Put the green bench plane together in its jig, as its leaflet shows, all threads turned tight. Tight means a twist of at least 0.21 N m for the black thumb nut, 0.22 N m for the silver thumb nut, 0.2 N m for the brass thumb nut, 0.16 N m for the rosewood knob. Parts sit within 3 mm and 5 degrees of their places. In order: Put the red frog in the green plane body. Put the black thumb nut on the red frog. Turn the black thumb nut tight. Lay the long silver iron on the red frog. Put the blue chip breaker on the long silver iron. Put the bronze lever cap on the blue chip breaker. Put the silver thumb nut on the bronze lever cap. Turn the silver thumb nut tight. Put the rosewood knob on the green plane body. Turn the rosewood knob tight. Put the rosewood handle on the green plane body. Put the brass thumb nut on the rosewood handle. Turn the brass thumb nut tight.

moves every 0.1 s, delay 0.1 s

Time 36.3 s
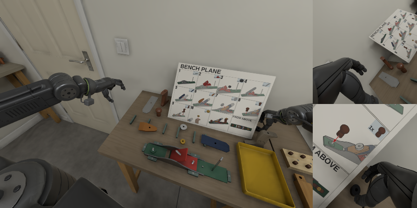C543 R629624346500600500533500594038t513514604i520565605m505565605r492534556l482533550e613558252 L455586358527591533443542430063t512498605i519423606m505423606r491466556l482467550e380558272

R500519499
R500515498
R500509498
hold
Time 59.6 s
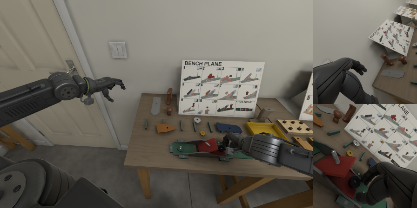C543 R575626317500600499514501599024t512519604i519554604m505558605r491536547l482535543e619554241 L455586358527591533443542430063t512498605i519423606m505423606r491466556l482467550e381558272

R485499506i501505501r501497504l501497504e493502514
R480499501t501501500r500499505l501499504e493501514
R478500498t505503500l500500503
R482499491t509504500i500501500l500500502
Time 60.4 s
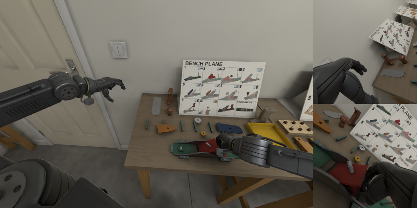C543 R568626313500600500514500599029t516521604i520560605m506565606r491534554l482533549e618555243 L455586358527591533443542430063t512498605i519423606m505423606r491466556l482467550e381558272

R516500489
R521501491m499490499
R523501493t499499500i499494499m499488498
R519500503i498489499m499490498
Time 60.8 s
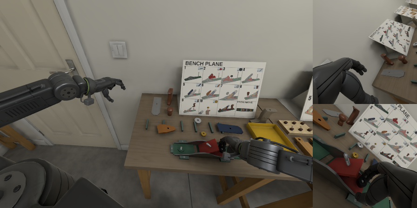C543 R573626311500600500514500599033t513519604i522570606m505560605r491534554l482533550e621555237 L455586358527591533443542430063t512498605i519423606m505423606r491466556l482467550e381558271

R511500515i498486498m500498499e496496509
R503499522i498489498m500502500e492496518
R496500521i500499500m500504501e491496520
R490500513i500503501r500500501
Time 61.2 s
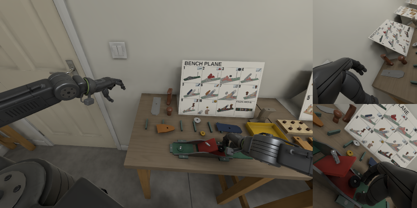C543 R575626317500600499514501599026t513518604i519556604m505559605r491534554l482533550e619554242 L455586358527591533443542430063t512498605i519423606m505423606r491466556l482467550e381558272

R484499505i501504501
R480499500
R478499498
R482499491t509504501i500501500
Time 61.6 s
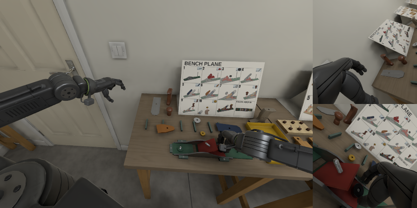C543 R570627319500600499514501599034t505513604i520559605m505560605r491534555l482533550e616554246 L455586358526591533443542430063t512498605i519423606m505423606r491466556l482467550e380558272

R489499484t510508500
R497500480t507509500
R503500480t501502500
R510500485t498499500
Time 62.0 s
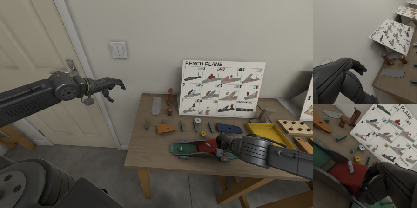C543 R568626313500600500514500599029t516521605i520560605m505566606r491534555l482533550e618555243 L455586358527591533443542430063t512498605i519423606m505423606r491466556l482467550e381558272

R516500489t497498500m500494499
R522501491m500490498
R524501493i498494500m500488498e506495485
R519501503i497489499m500490497
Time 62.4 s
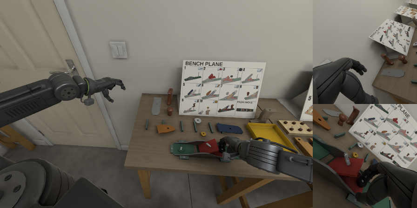C543 R573626311500600500514500599033t513519605i521570606m506560605r491534555l482533550e621555237 L455586358527591533443542430063t512498605i519423606m505423606r491466556l482467550e381558271

R510500516i498486499m500498500
R502499522i499491499m500502501
R496499522i501500500m500504501
R490499513i501503500
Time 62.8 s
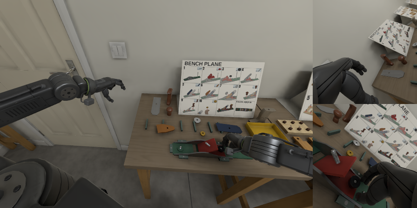C543 R575627318500600499514501599027t513519605i520557605m506560605r491534555l482533550e619554241 L455586358527591533443542430063t512498605i519423606m505423606r491466556l482467550e381558272

R484499505
R480499500i500502500
R478499498t505502500
R482499491t509504500
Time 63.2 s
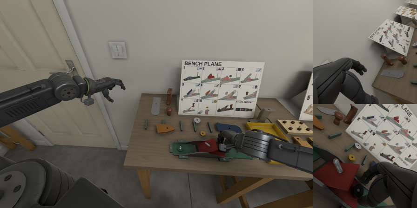C543 R570627319500600499514501599034t505513604i520560605m506560605r491534555l482533550e616555246 L455586358526591533443542430063t512498605i519423606m505423606r491466556l482467550e380558272

R489499484t511507500
R497500480t508508499e505499490
R503500480t501502500
R510500485t498499500
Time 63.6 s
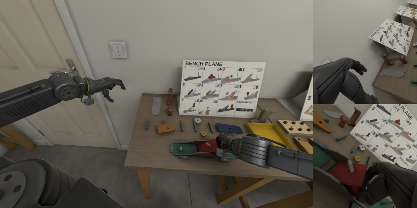C543 R568626313500600500514500599030t516520604i520560605m506566606r491534555l482533550e618554243 L455586358527591533443542430063t512498605i519423606m505423606r491466556l482467550e381558272

R516500489m499494499
R521501491t498499500m498490498
R523501493i498494500m499488498
R519500503i497489499m500490498
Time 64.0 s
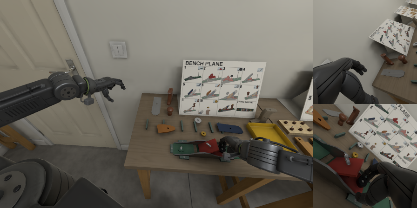C543 R573626311500600500514500599033t513519604i521570606m505560605r491534555l482533550e621554237 L455586358527591533443542430063t512498605i519423606m505423606r491466556l482467550e381558271

R511500515i498487499m500498500
R502499522i499490498m500502500
R496500521i500499500m500504501
R490500513i501503500e491498518
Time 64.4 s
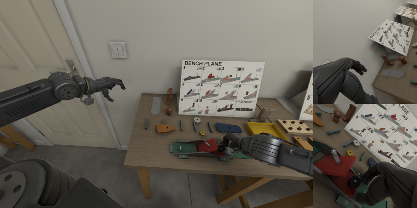C543 R575626317500600499514501599026t513519604i519556604m505559605r491534555l482533550e619554241 L455586358527591533443542430063t512498605i519423606m505423606r491466556l482467550e381558272

R484500505i501504501
R480499501
R479499499
R483499500t509504501
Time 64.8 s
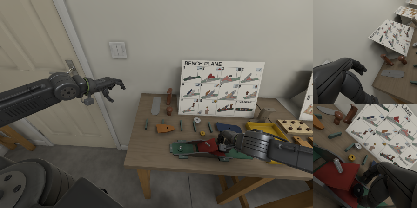C543 R570627319500600499514501599034t505513604i520560605m505560605r491534555l482533550e616554246 L455586358526591533443542430063t512498605i519423606m505423606r491466556l482467550e380558272

Rt511508501
Rt509510500
Rt504508499
Rt501506499
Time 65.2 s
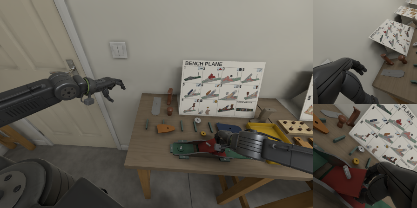C543 R568627319500600500514500599028t517519605i520560605m505560605r491534555l482533550e616554247 L455586358527591533443542430063t512498605i519423606m505423606r491466556l482467550e381558272

R501499498t499504499
Rt498503499
R500499498t497502499
R500500491t496501500
R501500482t495501500
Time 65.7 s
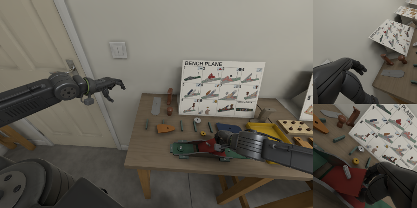C543 R567626319500600500514500599026t517521604i520560605m505560605r491534555l482533550e616554247 L455586358527591533443542430063t512498605i519423606m505423606r491466556l482467550e381558272

R501500478t495500500
R503500479t496499500
R508500485t499497500
R515500490m500493499
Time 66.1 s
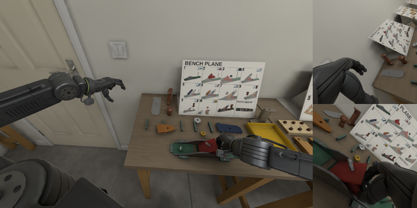C543 R568626313500600500514500599030t512521604i520561606m506568607r491534555l482533550e619555242 L455586358527591533443542430063t512498605i519423606m505423606r491466556l482467550e381558272

R522500492m499489498
R524500493t501499500i498494499m499487497e506496485
R519500503i497490499m500490497e502496495
R510500515500500500500i497487498m500499499e496497509
